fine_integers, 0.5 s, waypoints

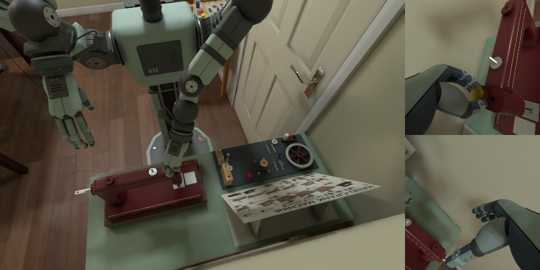R 438 -186 478, 0 0 -100, 100 0 0, 81, tips 13 -10 103, 18 89 104, 3 90 105, -11 90 102. L 471 -33 242, 0 0 -100, -80 60 0, 21, tips 13 -24 104, 20 -58 105, 5 -58 105, -9 -34 51. Base. Camera 750 -7 849, -52 13 -85, 24 97 0
43760,-18609,47809,-22194,-22203,11,8060,1253,-1034,10329,1775,8898,10428,330,8962,10529,-1055,8989,10218,47122,-3291,24244,-14096,28017,43,2076,1299,-2432,10402,1993,-5775,10533,539,-5760,10496,-867,-3391,5065,0,0,0

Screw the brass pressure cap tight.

43741,-18562,47827,-22192,-22212,7,8060,1251,-1033,10330,1776,8897,10428,329,8961,10529,-1056,8988,10219,47123,-3297,24296,-6652,30638,72,630,1415,-4011,9893,1860,-4821,10306,527,-4905,10203,-870,-3567,4706,-2,15,3
